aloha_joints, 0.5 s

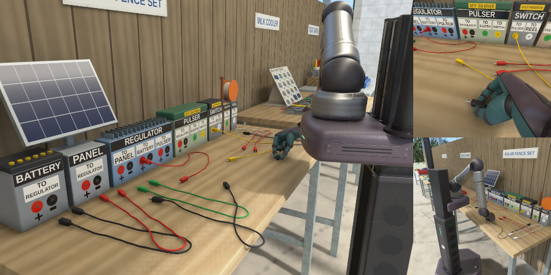R joints 95 58 2 115 -111 -50 58, 202 -273 15, 26 51 -82, 90 -44 0, 3, tips 16 33 124, 16 58 126, 7 45 62, -10 43 56, -22 42 51. Torso joints 742. Base. Camera 254 940 425, 18 -94 -27, -98 -19 0
[1.655, 1.012, 0.035, 2.009, -1.935, -0.869, 1.021, 0.03, 0.016, 0.033, 0.124, 0.016, 0.058, 0.126, 0.007, 0.045, 0.062, -0.010, 0.043, 0.056, -0.022, 0.042, 0.051, 0.742, 0.000, 0.000, 0.000]

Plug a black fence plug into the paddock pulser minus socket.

[1.650, 0.988, 0.031, 2.017, -1.942, -0.878, 1.038, 0.18, 0.015, 0.025, 0.124, 0.015, 0.068, 0.125, 0.007, 0.045, 0.065, -0.010, 0.042, 0.059, -0.021, 0.040, 0.053, 0.742, 0.000, 0.000, 0.000]
